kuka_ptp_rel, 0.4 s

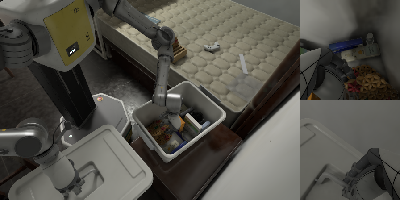R joints 75 110 -98 134 -135 54 -90, 413 -457 350, 0 0 -100, 89 -45 0, 3, tips 17 40 134, 25 58 136, 6 59 135, -11 47 60. L joints 59 21 -85 80 61 -64 69, 576 -14 99, -53 1 -85, -84 14 53, 23, tips 15 -31 134, 26 -70 135, 7 -70 135, -11 -43 71. Torso joints 620. Base. Camera 689 -494 993, -24 56 -79, 91 41 1

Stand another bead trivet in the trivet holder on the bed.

R: GRIP(0.0)
L: PTP_REL {A1 1.77, A2 -1.41, A3 -2.38, A4 1.02, A5 -0.45, A6 -1.90, A7 -5.59}
L: GRIP(10.0)
L: SET_thumb({thumb_x 0.0, thumb_y -4.2, thumb_z 0.0})
L: SET_index({index_x 0.0, index_y 5.0, index_z 0.0})
L: SET_middle({middle_x 0.0, middle_y 5.4, middle_z 0.3})
